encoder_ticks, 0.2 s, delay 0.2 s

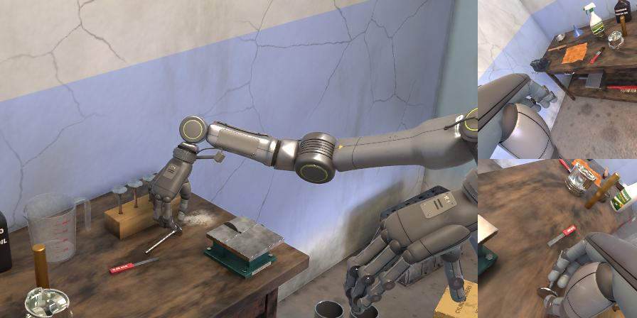R joints 54 36 43 55 -85 -59, 798 -449 52, -7 -8 -99, 64 76 -10, 21, tips 18 37 147, 28 77 149, 7 76 149, -12 48 78, -25 47 71. L joints 23 135 124 119 -55 37, 442 406 489, 0 0 -100, -100 0 0, 114, tips 18 13 147, 25 -124 148, 5 -124 149, -15 -125 145, -33 -123 122. Torso joints 765. Camera 696 1147 1057, -3 -89 -46, -100 2 4
2657,2452,2537,2673,1077,1379,21,18,37,147,28,77,149,7,76,149,-12,48,78,-25,47,71,2312,3586,3460,3399,1422,2474,114,18,13,147,25,-124,148,5,-124,149,-15,-125,145,-33,-123,122,765

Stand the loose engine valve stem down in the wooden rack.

2655,2446,2518,2670,1092,1360,19,18,39,148,28,76,149,7,75,149,-12,48,79,-25,47,70,2312,3585,3460,3399,1421,2474,114,18,13,147,25,-124,148,5,-124,149,-15,-125,145,-33,-123,122,765
